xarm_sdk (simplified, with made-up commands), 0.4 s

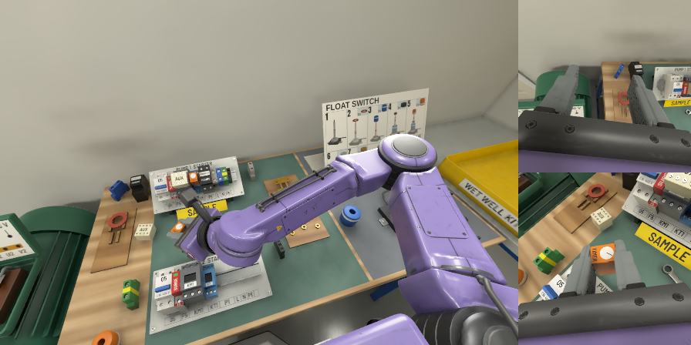R 407 92 144, 55 62 -56, 75 -66 1, 27. L 534 447 368, 75 -15 -64, -20 -98 0, 64. Base. Camera 128 -22 588, 67 -19 -72, -27 -96 0
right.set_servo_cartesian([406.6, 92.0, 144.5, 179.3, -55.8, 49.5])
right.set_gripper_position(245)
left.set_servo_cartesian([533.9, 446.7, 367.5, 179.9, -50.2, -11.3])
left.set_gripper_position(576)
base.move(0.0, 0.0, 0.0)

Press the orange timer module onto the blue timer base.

right.set_servo_cartesian([343.5, 58.1, 130.6, 179.7, -55.6, 78.9])
right.set_gripper_position(0)
left.set_servo_cartesian([533.8, 446.6, 367.6, 180.0, -50.1, -11.3])
base.move(-0.1, 0.0, 0.0)
